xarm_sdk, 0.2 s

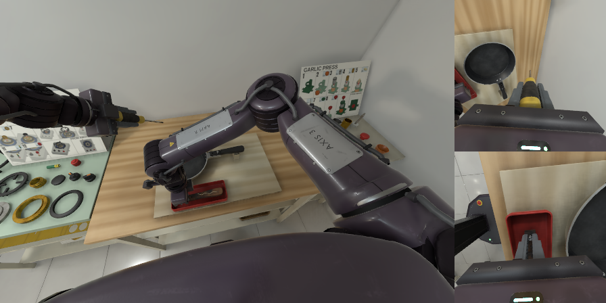R 369 108 42, 0 0 -100, 100 2 0, 8. L 550 214 307, 58 -41 -71, 77 0 63, 29. Base. Camera 128 -11 632, 59 -12 -80, -19 -98 0
right.set_servo_cartesian([369.0, 108.3, 42.1, 179.7, 0.2, 91.2])
right.set_gripper_position(61)
left.set_servo_cartesian([550.4, 213.7, 307.1, 138.1, 18.3, 74.0])
left.set_gripper_position(221)
base.move(0.0, 0.0, 0.0)

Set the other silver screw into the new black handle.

right.set_servo_cartesian([369.7, 107.4, 68.3, 179.7, 0.2, 91.2])
right.set_gripper_position(0)
left.set_servo_cartesian([550.2, 213.7, 307.4, 138.1, 18.3, 74.0])
left.set_gripper_position(0)
base.move(0.0, 0.1, 0.0)
